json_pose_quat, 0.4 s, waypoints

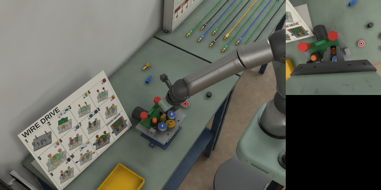R 461 263 134, 39 -11 -91, -26 -96 0, 18. Base. Camera 43 991 1249, 37 -51 -78, -82 -58 -1
{"arm": {"position": [0.461, 0.263, 0.134], "rotation": [0.029, 0.969, -0.130, 0.206], "gripper": 0.018}, "base": [0.000, 0.000, 0.000]}

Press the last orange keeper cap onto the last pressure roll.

{"arm": {"position": [0.460, 0.264, 0.127], "rotation": [0.028, 0.969, -0.130, 0.206], "gripper": 0.000}}
